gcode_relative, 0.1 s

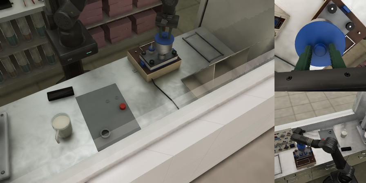R 515 373 267, 0 0 -100, -70 -71 0, 34. Base. Camera 1285 -295 1099, -50 34 -80, 52 85 3

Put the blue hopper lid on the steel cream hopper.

G91 G1 X0.0 Y0.0 Z3.0
